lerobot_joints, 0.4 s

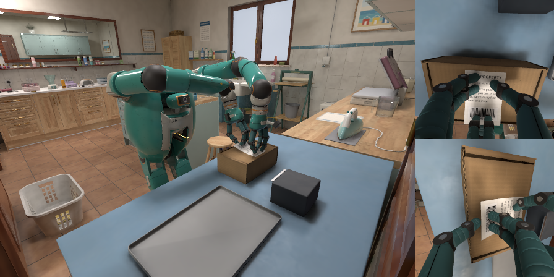R joints 106 26 -87 89 79 -76 84, 494 59 106, 34 0 -94, 94 7 34, 12, tips 0 -15 145, 12 14 147, -12 14 146. L joints 110 28 -106 54 -60 74 -46, 582 61 101, 0 0 -100, 3 -100 0, 17, tips 0 18 145, 12 -17 147, -12 -17 147. Torso joints 480. Base. Camera 1014 -604 447, -69 63 -36, 68 73 -2
{"right_j1.pos": 106.2, "right_j2.pos": 26.2, "right_j3.pos": -86.6, "right_j4.pos": 89.2, "right_j5.pos": 79.5, "right_j6.pos": -76.0, "right_j7.pos": 83.6, "right_grip.pos": 10, "right_thumb_x.pos": 0.0, "right_thumb_y.pos": -15.1, "right_thumb_z.pos": 145.2, "right_index_x.pos": 11.5, "right_index_y.pos": 14.1, "right_index_z.pos": 146.6, "right_middle_x.pos": -11.5, "right_middle_y.pos": 14.2, "right_middle_z.pos": 146.3, "left_j1.pos": 110.2, "left_j2.pos": 28.0, "left_j3.pos": -105.8, "left_j4.pos": 54.4, "left_j5.pos": -60.1, "left_j6.pos": 74.3, "left_j7.pos": -46.4, "left_grip.pos": 14, "left_thumb_x.pos": 0.0, "left_thumb_y.pos": 17.8, "left_thumb_z.pos": 145.5, "left_index_x.pos": 11.5, "left_index_y.pos": -17.0, "left_index_z.pos": 146.6, "left_middle_x.pos": -11.5, "left_middle_y.pos": -16.7, "left_middle_z.pos": 146.5, "t1.pos": 480.5, "forward.pos": 0.0, "left.pos": 0.0, "turn_left.pos": 0.0}

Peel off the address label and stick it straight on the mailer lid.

{"right_j1.pos": 106.6, "right_j2.pos": 26.5, "right_j3.pos": -86.8, "right_j4.pos": 90.0, "right_j5.pos": 79.7, "right_j6.pos": -76.1, "right_j7.pos": 84.2, "right_grip.pos": 13, "right_thumb_x.pos": 0.0, "right_thumb_y.pos": -19.7, "right_thumb_z.pos": 145.3, "right_index_x.pos": 11.5, "right_index_y.pos": 18.7, "right_index_z.pos": 146.6, "right_middle_x.pos": -11.5, "right_middle_y.pos": 19.1, "right_middle_z.pos": 146.3, "left_j1.pos": 109.9, "left_j2.pos": 27.9, "left_j3.pos": -106.0, "left_j4.pos": 54.3, "left_j5.pos": -60.2, "left_j6.pos": 74.1, "left_j7.pos": -46.5, "left_grip.pos": 17, "left_thumb_x.pos": 0.0, "left_thumb_y.pos": 20.6, "left_thumb_z.pos": 146.5, "left_index_x.pos": 11.5, "left_index_y.pos": -16.8, "left_index_z.pos": 146.2, "left_middle_x.pos": -11.5, "left_middle_y.pos": -18.7, "left_middle_z.pos": 147.5, "t1.pos": 480.3, "forward.pos": 0.0, "left.pos": 0.0, "turn_left.pos": 0.0}
